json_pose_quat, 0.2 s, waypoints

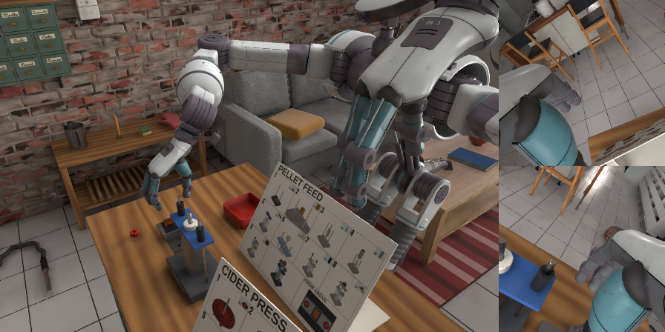R 786 -84 198, 0 1 -100, 100 5 0, 65, tips 21 15 153, 34 101 155, 9 100 155. L 679 524 576, 0 0 -100, -98 -19 0, 119, tips 21 14 152, 30 -130 154, 6 -130 154. Base. Camera 989 773 793, -40 -76 -51, -87 48 -3
{"right": {"position": [0.786, -0.084, 0.198], "rotation": [0.001, -0.691, -0.723, -0.003], "gripper": 0.065, "thumb": [0.021, 0.015, 0.153], "index": [0.034, 0.101, 0.155], "middle": [0.009, 0.100, 0.155]}, "left": {"position": [0.679, 0.524, 0.576], "rotation": [0.000, -0.773, 0.635, -0.002], "gripper": 0.119, "thumb": [0.021, 0.014, 0.152], "index": [0.030, -0.130, 0.154], "middle": [0.006, -0.130, 0.154]}, "base": [0.000, 0.000, 0.000]}

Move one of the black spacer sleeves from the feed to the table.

{"right": {"position": [0.784, -0.033, 0.257], "rotation": [0.001, -0.687, -0.727, 0.001]}, "left": {"position": [0.679, 0.523, 0.576], "rotation": [-0.002, -0.771, 0.637, -0.001]}}
